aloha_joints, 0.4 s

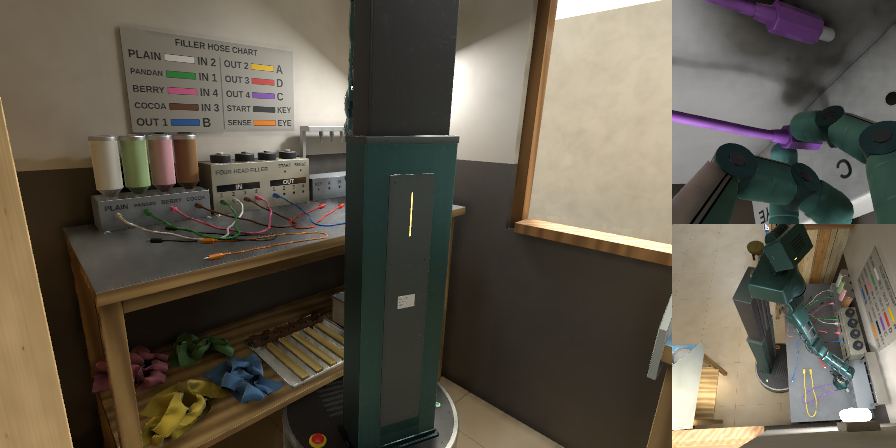R joints 20 27 53 -20 -84 -32, 547 -194 49, 48 -8 -87, 83 36 43, 22, tips 0 29 106, 12 7 150, -13 7 150. Torso joints 792. Base. Camera -889 458 298, 90 -35 -25, -36 -93 1
[0.348, 0.478, 0.919, -0.341, -1.458, -0.561, 0.15, 0.000, 0.029, 0.106, 0.012, 0.007, 0.150, -0.013, 0.007, 0.150, 0.792, 0.000, 0.000, 0.000]

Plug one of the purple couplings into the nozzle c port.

[0.337, 0.506, 0.867, -0.340, -1.440, -0.544, 0.05, 0.000, 0.029, 0.106, -0.010, -0.006, 0.134, 0.009, -0.005, 0.135, 0.792, 0.000, 0.000, 0.000]
